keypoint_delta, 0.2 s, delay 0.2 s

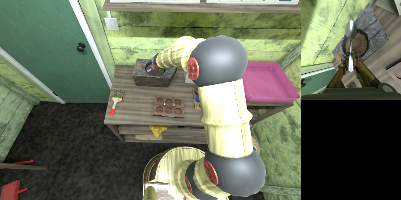R 33 681 678, -9 77 63, 61 54 -58, 10. Base. Head 2 60. Camera 1716, 0 87 50, 100 0 0

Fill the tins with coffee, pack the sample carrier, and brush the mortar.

R496504483515484517496478528 B500500500
